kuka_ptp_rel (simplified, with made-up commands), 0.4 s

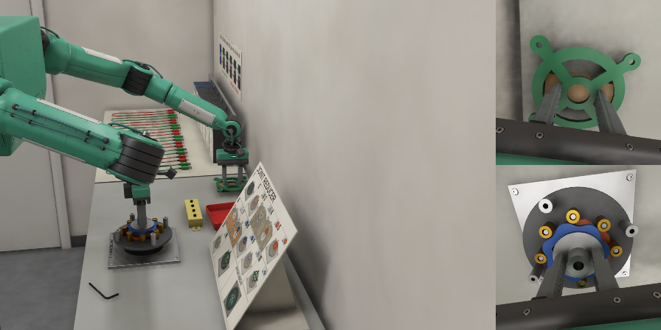R joints 71 9 -109 103 65 -74 89, 402 55 96, 0 -1 -100, 20 -98 1, 35. L joints 62 42 -88 49 -95 64 -75, 677 474 32, -1 0 -100, -99 -11 1, 44. Torso joints 817. Base. Camera 609 -1414 843, 6 93 -37, 100 -6 1

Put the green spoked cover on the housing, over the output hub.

R: PTP_REL {A1 2.21, A2 3.99, A3 1.04, A4 7.14, A5 0.47, A6 -1.69, A7 5.92}
L: PTP_REL {A1 2.96, A2 6.39, A3 -1.32, A4 18.12, A5 -3.70, A6 3.34, A7 11.17}
L: GRIP(33.9)
